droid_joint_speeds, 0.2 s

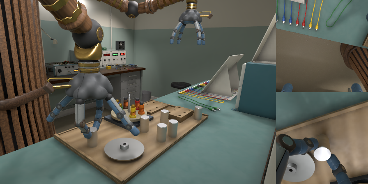R joints 70 83 -141 129 48 -58 -6, 379 -331 65, 0 0 -100, 17 99 0, 29, tips 0 -23 179, 146 0 158, 0 26 180, -140 0 163. L joints 45 72 -74 83 69 -103 145, 777 325 338, 0 0 -100, 37 -93 0, 195, tips 0 110 179, 110 0 179, 0 -110 179, -110 0 179. Torso joints 566. Camera 548 -838 330, -5 96 -26, 100 6 3

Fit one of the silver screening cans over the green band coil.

[0.00, 0.00, 0.00, 0.00, 0.00, 0.00, 0.00, 0.93, 0.000, 0.000, 0.000, -0.009, 0.000, 0.007, 0.000, -0.007, -0.011, 0.004, 0.000, 0.007, 0.00, 0.00, 0.00, 0.00, 0.00, 0.00, 0.00, 0.00, 0.000, 0.000, 0.000, 0.000, 0.000, 0.000, 0.000, 0.000, 0.000, 0.000, 0.000, 0.000, 0.000]
